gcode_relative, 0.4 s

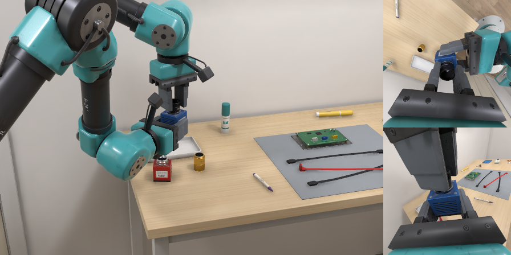R 639 -33 995, 92 40 -1, 40 -92 0, 45. L 641 -32 1052, 0 1 -100, -100 -2 0, 29. Camera 17 -1018 1555, 51 74 -44, 83 -57 0

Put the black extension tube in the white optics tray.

T1 G91 G1 X0.0 Y0.0 Z0.0 A0.0 B0.0 C0.0 S34.8
T2 G91 G1 X0.1 Y0.0 Z1.5 A-0.1 B0.0 C31.3 S0.0
